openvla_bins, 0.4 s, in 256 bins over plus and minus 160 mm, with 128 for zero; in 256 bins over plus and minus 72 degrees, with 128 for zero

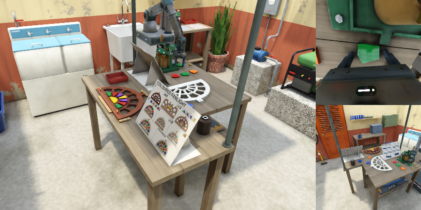R 206 -391 2255, -3 85 52, -66 -41 63, 89. Base. Camera 870, 3 -85 -53

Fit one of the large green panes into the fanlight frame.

128 128 128 128 128 128 129 128 128 128
